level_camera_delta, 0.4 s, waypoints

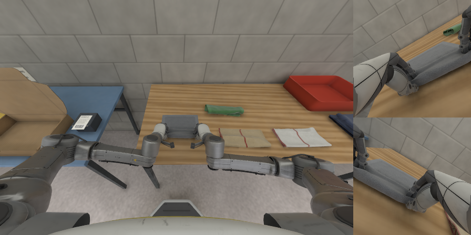R 120 619 403, -14 95 29, 2 -29 96, 12, tips 16 33 135, 26 60 136, 7 64 136, -11 64 131. L -64 621 407, 15 95 28, 0 29 -96, 15, tips 15 -32 135, 25 -63 136, 7 -63 136, -12 -61 132. Base. Head 0 49. Camera 645, 0 75 66, 100 0 0

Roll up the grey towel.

R500502501500500500488t502516495i498489496m499493497r500489500 L500501501501500500485t500498499i499512498m500510499r500509500 B500500500
